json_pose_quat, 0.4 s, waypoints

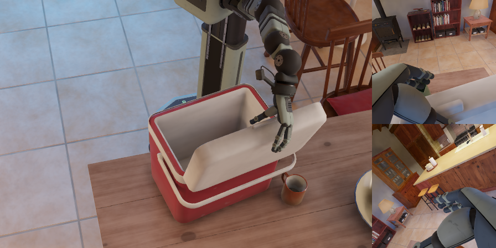R 433 0 764, 41 91 -10, 89 -42 -16, 81, tips 13 -10 103, 18 89 104, 3 90 105, -11 90 102. L 565 658 572, 59 -22 -78, -24 -97 9, 81, tips 13 11 103, 18 -89 104, 3 -90 105, -11 -90 102. Camera 1388 1081 1727, -48 -40 -78, -68 73 4
{"right": {"position": [0.433, 0.000, 0.764], "rotation": [0.408, -0.654, -0.349, -0.532], "gripper": 0.081, "thumb": [0.013, -0.010, 0.103], "index": [0.018, 0.089, 0.104], "middle": [0.003, 0.090, 0.105], "ring": [-0.011, 0.090, 0.102]}, "left": {"position": [0.565, 0.658, 0.572], "rotation": [0.081, 0.938, -0.099, 0.323], "gripper": 0.081, "thumb": [0.013, 0.011, 0.103], "index": [0.018, -0.089, 0.104], "middle": [0.003, -0.090, 0.105], "ring": [-0.011, -0.090, 0.102]}}

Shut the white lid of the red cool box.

{"right": {"position": [0.434, 0.000, 0.764]}, "left": {"position": [0.562, 0.658, 0.568], "rotation": [0.081, 0.939, -0.097, 0.320], "thumb": [0.012, 0.011, 0.103]}}
